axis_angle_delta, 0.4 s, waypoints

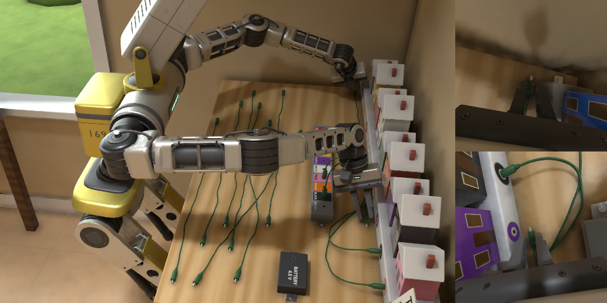R 611 -103 28, 30 -34 -89, -95 -2 -31, 17. L 611 520 30, 30 49 -82, 95 -6 31, 17. Base. Camera 417 -1077 951, -12 78 -61, 99 14 -2

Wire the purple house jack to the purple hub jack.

right position: 0.3 0.1 -0.9; rotation: -0.01 0.81 0.58 1.6
left position: 0.3 -0.1 -1.0; rotation: 0.77 0.64 -0.04 2.9
base: 0.0 0.0 0.0
